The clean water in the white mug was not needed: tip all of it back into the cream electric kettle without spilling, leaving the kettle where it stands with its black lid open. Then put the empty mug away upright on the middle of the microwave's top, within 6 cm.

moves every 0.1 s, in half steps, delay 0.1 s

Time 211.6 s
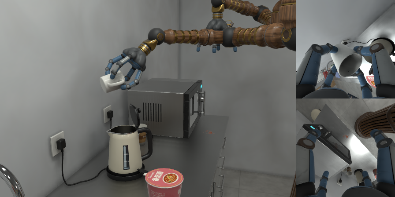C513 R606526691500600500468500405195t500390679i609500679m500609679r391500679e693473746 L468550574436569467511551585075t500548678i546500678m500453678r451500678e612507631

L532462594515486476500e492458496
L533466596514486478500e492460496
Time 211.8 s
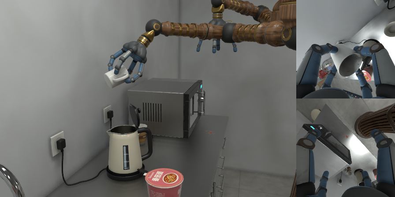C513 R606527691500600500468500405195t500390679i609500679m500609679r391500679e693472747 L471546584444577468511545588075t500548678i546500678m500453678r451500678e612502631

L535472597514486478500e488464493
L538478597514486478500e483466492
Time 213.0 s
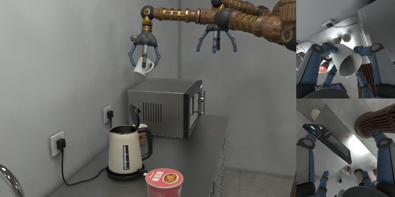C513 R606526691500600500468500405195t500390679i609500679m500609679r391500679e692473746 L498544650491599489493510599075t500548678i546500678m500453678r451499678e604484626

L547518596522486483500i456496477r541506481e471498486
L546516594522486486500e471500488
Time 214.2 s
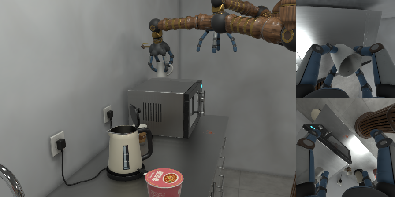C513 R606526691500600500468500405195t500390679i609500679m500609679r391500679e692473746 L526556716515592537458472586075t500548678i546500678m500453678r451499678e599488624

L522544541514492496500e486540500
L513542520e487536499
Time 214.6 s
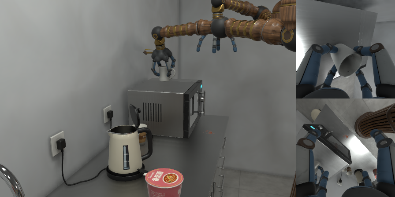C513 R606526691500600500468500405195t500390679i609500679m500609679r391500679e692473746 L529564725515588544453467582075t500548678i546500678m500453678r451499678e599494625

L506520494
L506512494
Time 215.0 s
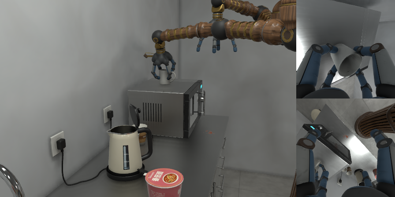C513 R607526691500600500468500405195t500390679i609500679m500609679r391500679e692472746 L530569725515588545453466582075t500548678i546500678m500453678r451500678e599497625

hold
hold
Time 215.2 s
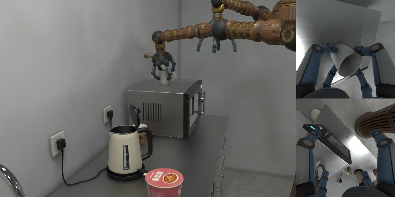C513 R607526691500600500468500405195t500390679i609500679m500609679r391500679e692472746 L530570725515588545453466582075t500548678i546500678m500453678r451500678e599497625

L503500493502500499500t500479492i467497485m503533485r529504489
Lt500494498i490499497m501510497r509502498
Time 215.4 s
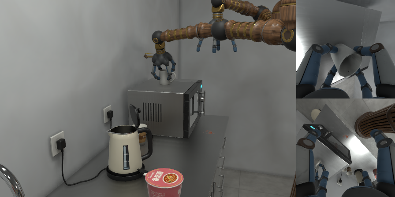C513 R607526691500600500468500405195t500390679i609500679m500609679r391500679e692473746 L530570725515588545453466582075t500548678i546500678m500453678r451500678e599497625

L504500495t500501500i501500500m500499500r500500501
Lt500501500i501500500r499500500
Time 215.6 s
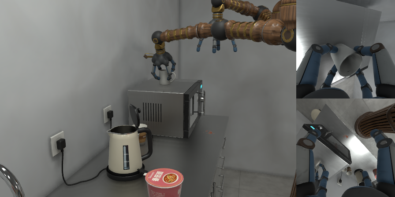C513 R607526691500600500468500405195t500390679i609500679m500609679r391500679e692473746 L529570725516588545453466582077t500549678i547500678m500453678r450500678e599497625

Lt500501500i501500500m501498500r499500500
Lt500501500i502499500m501498500r499500499
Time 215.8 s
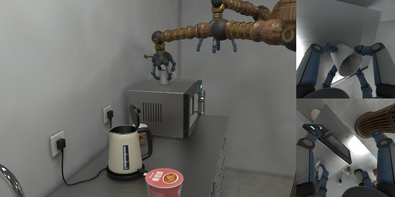C513 R607526691500600500468500405195t500390679i609500679m500609679r391500679e692473746 L529570725516588545453466582080t500550678i548500678m500451678r449500679e599497625

Lt500506500i508499500m501493500r495500499
Lt500509500i511499500m500490500r491500500
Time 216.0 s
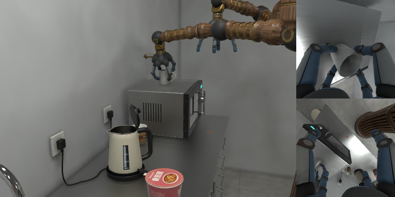C513 R606527691500600500468500405195t500390679i609500679m500609679r391500679e692473746 L530570725516588545453466582082t500551678i550500678m500450678r448500678e599497625

Lt500506500i509500500m500493500r494500500
Li504500500
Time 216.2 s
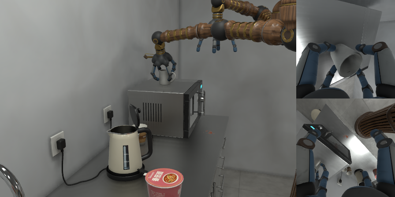C513 R606527691500600500468500405195t500390679i609500679m500609679r391500679e692473746 L530570725516588545453466582095t500558678i557500678m500443678r443500678e599498625

L503494493t500503500i503500500m500496500r497500500
L503484493t500508500i507500500m500492500r492500500
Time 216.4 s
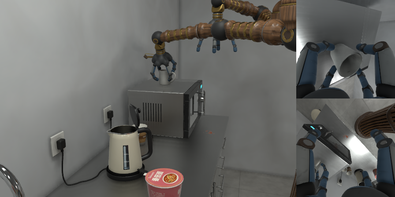C513 R607526691500600500468500405195t500390679i609500679m500609679r391500679e692473746 L530570725516588545453466582098t500559678i559500678m500441678r441500678e599497625

L504470495
L504448495
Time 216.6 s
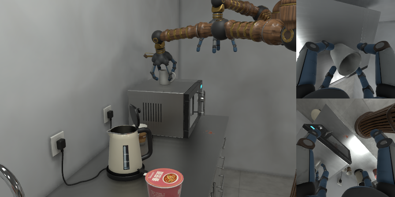C513 R606526691500600500468500405195t500390679i609500679m500609679r391500679e692473746 L529568725516588545453466582107t500564678i563500678m500437678r437500678e599497625

L503426493
L504408492
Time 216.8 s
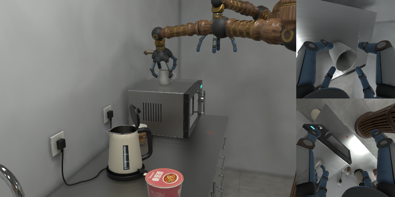C513 R606527691500600500468500405195t500390679i609500679m500609679r391500679e692473746 L530562725516588546453466582112t500566678i565500678m500435678r434500678e600494625

L508404487e487458487
L513410477e506450494
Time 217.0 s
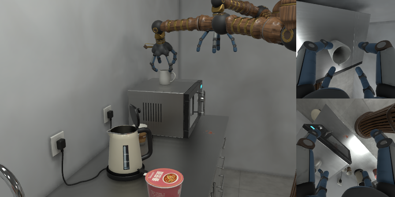C513 R606526691500600500468500405195t500390679i609500679m500609679r391500679e692473746 L530551725516588546453466582112t500566678i566500678m500434678r434500678e600490625

L520420465
L531440453
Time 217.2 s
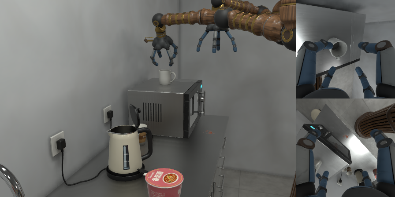C513 R606526691500600500468500405195t500390679i609500679m500609679r391500679e692472746 L531542722516587546453466581112t500566678i566500678m500434678r434500678e603483625

L538458441
L542470433
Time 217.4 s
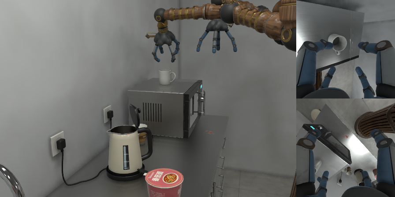C513 R606526691500600500468500405195t500390679i609500679m500609679r391500679e692472746 L534536717516587546453465581112t500566678i566500678m500434678r434500678e610476627

L541480432e561464505
L531488446e540478502
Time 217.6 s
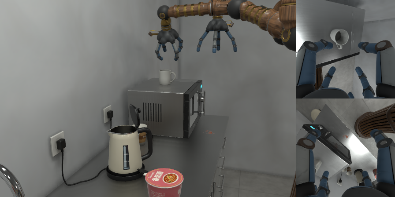C513 R607526691500600500468500405195t500390679i609500679m500609679r391500679e692473746 L540533708515587547453465581112t500566678i566500678m500434678r434500678e624468628

L522494464e518500505
L511500481e505512504
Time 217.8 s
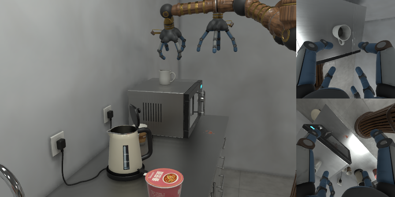C513 R607526690500600500468500405195t500390679i609500679m500609679r391500679e692473746 L542532704515587547453465581113t500566678i566500678m500434678r434500678e626467628

hold
hold
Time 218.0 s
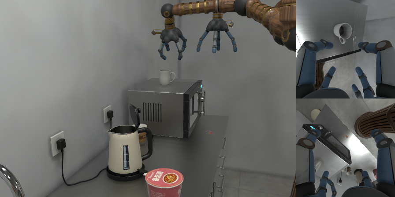C513 R606526690500600500468500405195t500390679i609500679m500609679r391500679e692473746 L543532703515587546453466581113t500566678i566500678m500434678r434500678e628467629

L502498496
hold
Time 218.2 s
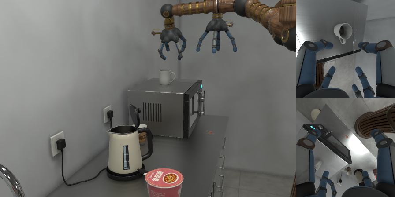C513 R606527691500600500468500405195t500390679i609500679m500609679r391500679e692473746 L542533703516588546453466582113t500566678i566500678m500434678r434500678e628468629

hold
L504496495
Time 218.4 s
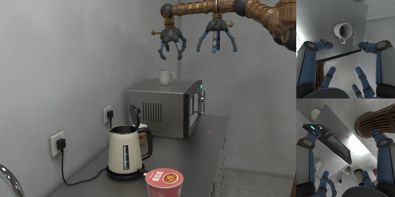C513 R607526691500600500468500405195t500390679i609500679m500609679r391500679e692473746 L543533703516588545453466582113t500566678i566500678m500434678r434500678e628468629

L501496494
L501496494
